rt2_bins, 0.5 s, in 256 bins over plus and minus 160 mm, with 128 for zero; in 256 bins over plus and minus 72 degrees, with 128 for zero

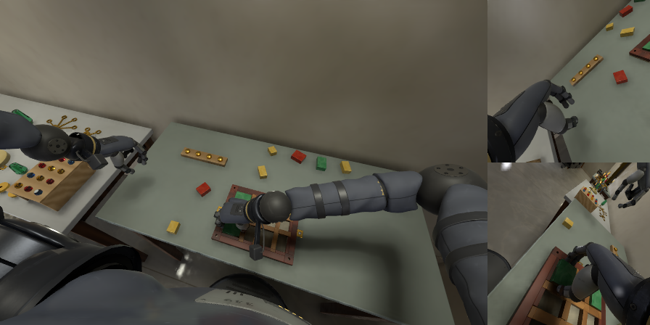R 303 111 36, 2 2 -100, 0 100 2, 50, tips 15 14 124, 23 79 125, 6 79 125, -11 43 56, -22 41 51. L 358 438 164, 0 0 -100, -99 17 0, 25, tips 15 -27 125, 24 -67 125, 6 -67 125, -10 -40 66, -21 -39 60. Base. Camera 121 21 633, 58 17 -80, 28 -96 0

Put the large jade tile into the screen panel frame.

0 128 128 128 128 128 128 94 127 95 136 130 147 131 127 147 132 128 128 128 128 128 128 128 128 128 128 128 128 189 128 128 128 128 128 128 128 128 128 128 128 128 128 128 128 128 128 128
